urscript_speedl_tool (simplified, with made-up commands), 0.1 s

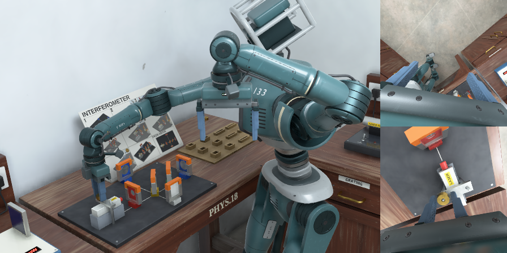R -359 868 1548, 0 100 0, 59 0 -80, 32. L 58 495 1134, 0 100 -1, -99 0 14, 110. Base. Camera 1824, -2 38 92, 100 7 0

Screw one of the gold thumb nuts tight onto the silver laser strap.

right: speedl(in_tool([0.000, 0.000, 0.000, 0.00, 0.00, 0.00]), a=5)
right: rq_move(251)
left: speedl(in_tool([0.000, 0.000, 0.000, 0.00, 0.00, 0.00]), a=5)
left: rq_move(0)
set_base([0.000, 0.000, 0.00])
